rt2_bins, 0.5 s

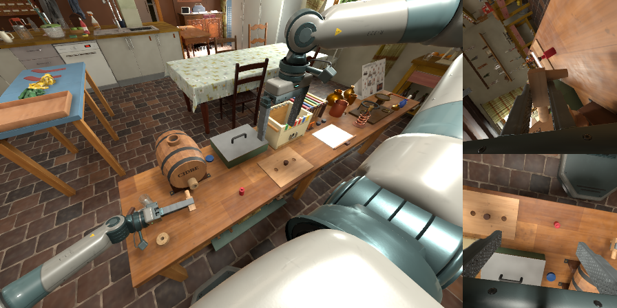R 385 -404 409, 0 0 -100, 0 100 0, 128. L 466 -68 115, -9 -98 -18, 38 13 -91, 25. Base. Camera 121 -46 729, 57 -38 -73, -55 -83 0

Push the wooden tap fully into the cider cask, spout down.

0 128 128 128 128 128 128 0 130 102 120 140 186 151 255 128 128 128
